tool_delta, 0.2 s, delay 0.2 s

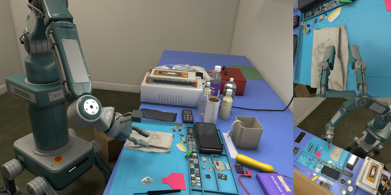R 9 407 575, 78 57 24, -7 47 -88, 21. Base. Camera 474, 2 43 90, 100 -4 0

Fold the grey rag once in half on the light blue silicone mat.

R503487492495500495540 B500500500
